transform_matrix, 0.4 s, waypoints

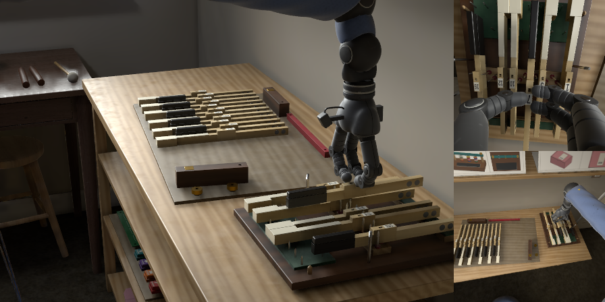R 860 -681 99, 1 -4 -100, 1 100 -4, 5, tips 0 -15 159, 15 13 160, -15 13 160. Base. Camera 173 -1884 714, 30 88 -37, 94 -33 -1
matrix: -1.000 0.014 0.013 0.860 0.014 0.999 -0.037 -0.681 -0.013 -0.037 -0.999 0.099; gripper: 0.005; thumb: 0.000 -0.015 0.159; index: 0.015 0.013 0.160; middle: -0.015 0.013 0.160
base: 0.000 0.000 0.000

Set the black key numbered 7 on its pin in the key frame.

matrix: -1.000 0.014 0.013 0.860 0.014 0.999 -0.037 -0.680 -0.014 -0.037 -0.999 0.087; gripper: 0.000; thumb: 0.000 -0.008 0.154; index: 0.015 0.007 0.157; middle: -0.015 0.007 0.157
